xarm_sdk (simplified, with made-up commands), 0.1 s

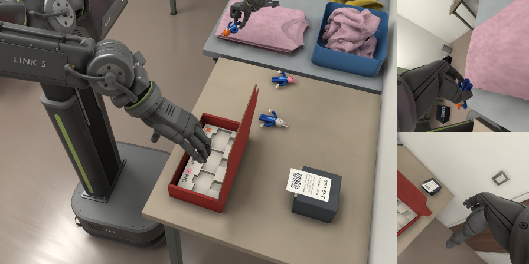R 412 -389 1207, 0 0 -100, 100 0 0, 81, tips 13 -10 103, 18 89 104, 3 90 105, -11 90 102, -24 88 86. L 389 451 882, -17 -14 -97, 65 -76 0, 12, tips 14 -22 104, 13 -55 105, 6 -38 52, -9 -36 47, -18 -35 43. Base. Camera 548 -776 1760, -16 60 -79, 97 25 0
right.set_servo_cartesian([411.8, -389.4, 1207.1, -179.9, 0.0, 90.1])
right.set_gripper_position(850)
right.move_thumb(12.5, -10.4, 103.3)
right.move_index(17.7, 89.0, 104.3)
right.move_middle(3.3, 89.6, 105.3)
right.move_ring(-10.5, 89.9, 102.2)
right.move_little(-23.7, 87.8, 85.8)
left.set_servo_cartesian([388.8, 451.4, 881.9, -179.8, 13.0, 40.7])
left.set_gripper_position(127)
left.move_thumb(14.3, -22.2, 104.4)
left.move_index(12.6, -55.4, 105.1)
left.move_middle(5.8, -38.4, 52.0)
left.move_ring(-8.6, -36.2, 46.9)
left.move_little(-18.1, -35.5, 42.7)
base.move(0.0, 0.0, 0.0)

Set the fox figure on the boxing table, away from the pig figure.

right.set_servo_cartesian([412.0, -389.5, 1206.9, -179.9, -0.1, 90.1])
left.set_servo_cartesian([389.0, 451.4, 882.0, -179.8, 13.0, 40.7])
left.set_gripper_position(0)
left.move_thumb(15.3, -36.3, 100.5)
left.move_index(14.7, -42.4, 101.2)
left.move_middle(5.8, -38.5, 52.0)
left.move_ring(-9.0, -35.7, 47.2)
left.move_little(-17.7, -35.1, 42.8)
base.move(-11.9, -12.7, 6.1)
